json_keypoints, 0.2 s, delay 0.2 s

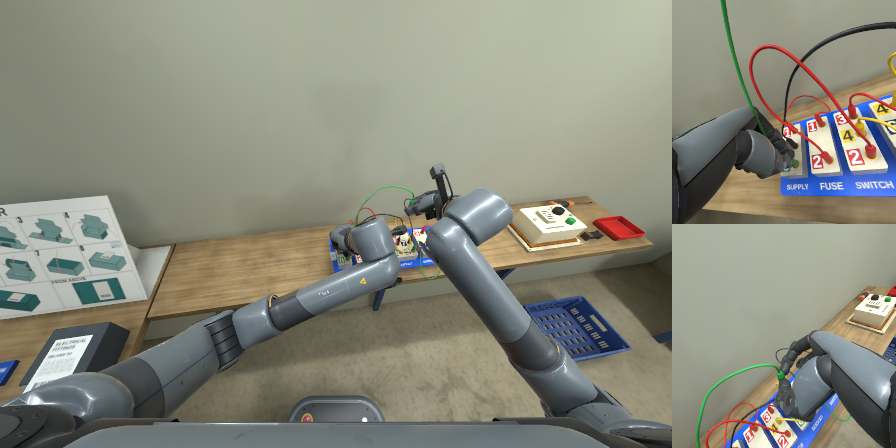R 542 -191 231, 47 55 -69, 64 -75 -16, 0, tips 17 36 108, 25 57 109, 6 45 63, -14 43 56. L 504 -39 87, 3 -5 -100, -84 -54 0, 0, tips 16 -42 123, 24 -51 125, 6 -47 122, -13 -40 63. Base. Head 0 48. Camera 127 0 624, 67 0 -74, 0 -100 0
{"right": {"points": [485.5, -256.8, 313.8, 535.1, -183.5, 232.1, 548.0, -198.5, 228.9], "thumb": [17.3, 36.0, 107.8], "index": [24.8, 56.7, 109.4], "middle": [5.6, 45.2, 63.2], "ring": [-13.6, 43.2, 55.9]}, "left": {"points": [501.0, -33.4, 207.1, 496.1, -44.2, 87.3, 512.9, -33.5, 87.3], "thumb": [16.4, -41.6, 123.5], "index": [23.8, -50.8, 125.1], "middle": [5.6, -46.9, 122.4], "ring": [-13.2, -40.3, 62.9]}, "base": [0.0, 0.0, 0.000], "head": [-0.001, 0.836]}

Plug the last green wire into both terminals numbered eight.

{"right": {"points": [486.8, -256.8, 313.5, 536.3, -183.5, 231.7, 549.1, -198.5, 228.5], "thumb": [21.1, 49.2, 100.6], "index": [23.8, 44.7, 101.5], "middle": [5.6, 45.7, 62.8], "ring": [-13.6, 43.2, 55.8]}, "left": {"points": [502.1, -33.0, 196.6, 496.5, -43.6, 76.8, 513.3, -32.8, 76.7], "thumb": [17.9, -47.6, 121.2], "index": [23.9, -45.8, 123.1], "middle": [5.6, -48.5, 123.0], "ring": [-13.3, -40.3, 63.0]}}
